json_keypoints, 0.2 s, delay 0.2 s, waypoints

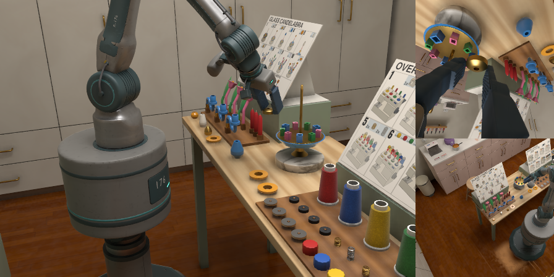R 476 116 952, 15 55 -82, -91 40 10, 34. Base. Camera 738 -1107 1330, -32 88 -36, 94 33 -5
{"arm": {"points": [457.5, 50.3, 1050.0, 500.6, 105.4, 948.8, 451.2, 127.2, 954.2]}, "base": [0.0, 0.0, 0.000]}

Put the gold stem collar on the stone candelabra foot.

{"arm": {"points": [477.4, 66.0, 1102.4, 526.4, 116.3, 1002.4, 487.6, 140.8, 1006.3]}, "base": [0.3, -0.2, 0.000]}
